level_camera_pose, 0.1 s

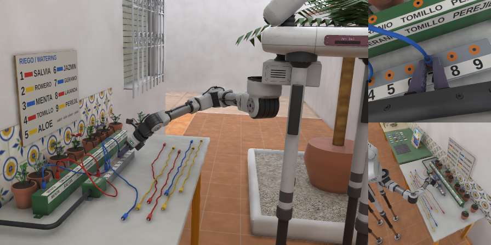R -277 536 1592, -68 72 18, 25 -1 97, 13. Base. Camera 592, 1 23 97, 100 -2 0
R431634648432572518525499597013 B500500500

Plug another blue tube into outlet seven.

R431633648432571518525499597023
